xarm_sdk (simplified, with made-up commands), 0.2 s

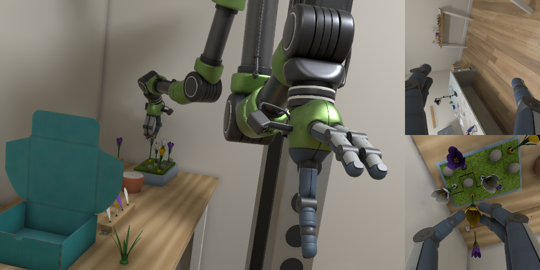R 276 -649 165, 1 1 -100, 48 88 2, 19, tips 0 -19 145, 12 17 147, -12 16 147. L 82 710 389, 1 83 -56, 2 -56 -83, 126, tips 0 75 145, 12 -74 147, -12 -74 147. Base. Camera 279 1119 534, -12 -97 -19, -99 10 12
right.set_servo_cartesian([275.6, -648.5, 165.3, 179.1, 0.4, 151.6])
right.set_gripper_position(129)
right.move_thumb(0.0, -19.4, 145.1)
right.move_index(11.5, 17.4, 147.0)
right.move_middle(-11.5, 16.2, 146.9)
left.set_servo_cartesian([81.8, 709.7, 389.4, -124.0, -1.0, 0.3])
left.set_gripper_position(850)
left.move_thumb(0.0, 75.2, 145.4)
left.move_index(11.5, -74.1, 146.5)
left.move_middle(-11.5, -74.1, 146.5)
base.move(0.0, 0.0, 0.0)

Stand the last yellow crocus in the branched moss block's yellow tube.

right.set_servo_cartesian([275.1, -648.8, 149.8, 179.1, 0.4, 151.7])
right.set_gripper_position(105)
right.move_thumb(0.0, -17.4, 144.6)
right.move_index(11.5, 15.8, 146.5)
right.move_middle(-11.5, 14.6, 146.4)
left.set_servo_cartesian([81.8, 709.6, 389.4, -124.0, -1.1, 0.3])
